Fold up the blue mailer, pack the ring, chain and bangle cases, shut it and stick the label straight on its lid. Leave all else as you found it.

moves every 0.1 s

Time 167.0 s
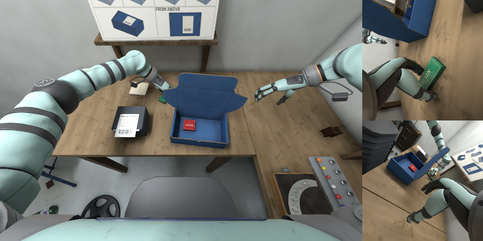C560 R582594325492600501402492518069t513498605i518580605m503581605e632554254 L483625361517594530414500550055t513495604i517428605m503427606e420564302 E500552

Lt500488500i500512500m500512500
Lt500489500i500511500m500513499
Lt500494500i500502500m500506499
Lt501496499i500502499m500501499
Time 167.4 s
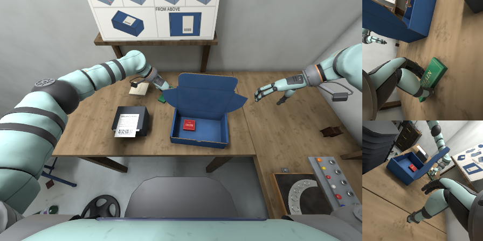C560 R582594325492600501402492518069t513498605i518580605m503581605e632554254 L483625361517594530414500550036t512487605i517438606m503439606e420564302 E500552

Lt501485497i500508498m501503498
Lt502475493i500515496m501507497
Lt502474493i500517496m500509497
Lt502473492i499519495m500511497
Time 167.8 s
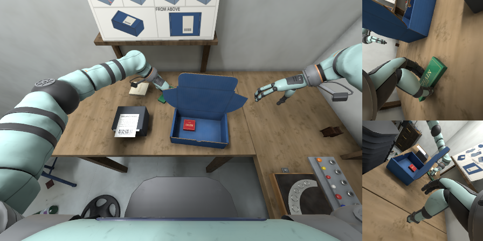C560 R582594325492600501402492518069t513498605i518580605m503581605e632554254 L483625361517594530414500550034t513485604i518438605m504438605e420564302 E500552

Lt502474493
hold
hold
hold
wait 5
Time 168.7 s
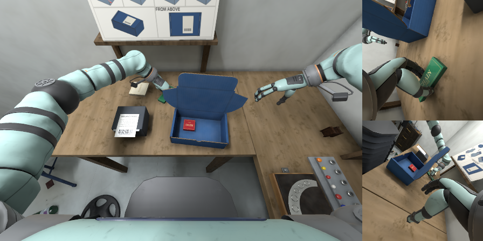C560 R582594325492600501402492518069t513498605i518580605m503581605e632554254 L483625361517594530414500550034t513485604i517439605m503438605e420564302 E500552

L497487495
L493474489
L485465480500498500500
L478459471500496500500
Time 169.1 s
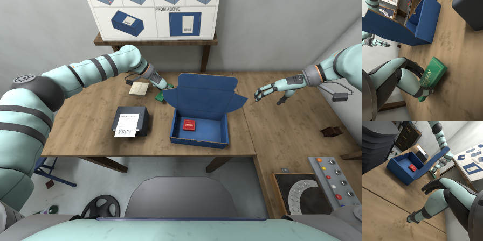C560 R582595324492600501402492518069t513498605i518580605m503581605e632554253 L480616356516594530413499549034t513485604i517439605m503439605e410559299 E500552

L474457466499495500500e456469480
L474459464499495499500e459469476
L478466459499495499500e463473473
L484474453499495500500
